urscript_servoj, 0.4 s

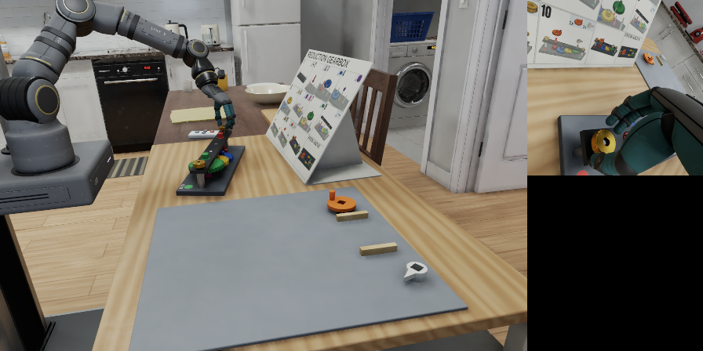R joints -66 42 -52 94 -5 55 89, 507 117 85, 0 1 -100, 46 -89 -1, 34, tips 12 16 105, 20 63 105, 5 63 105. Torso joints 470. Base. Camera 443 -945 363, 15 91 -39, 98 -18 -4
servoj([-1.1583, 0.7350, -0.9137, 1.6360, -0.0936, 0.9527, 1.5512])
rq_move(147)
set_thumb([0.012, 0.016, 0.105])
set_index([0.020, 0.063, 0.105])
set_middle([0.005, 0.063, 0.105])
set_torso([0.470])
set_base([0.000, 0.000, 0.0000])

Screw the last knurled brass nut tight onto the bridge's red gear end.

servoj([-0.9010, 0.3373, -0.6337, 2.0219, -0.2777, 0.2709, 0.7109])
set_thumb([0.013, 0.016, 0.105])
set_middle([0.005, 0.062, 0.105])
